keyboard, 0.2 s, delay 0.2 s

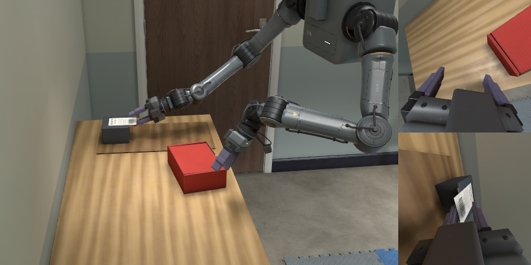R -267 854 1960, -92 38 -10, -37 -93 -4, 36. L 77 790 1436, -55 82 -17, 35 41 84, 93. Base. Camera 948, 0 42 91, 100 -1 0

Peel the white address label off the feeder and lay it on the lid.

R> x36
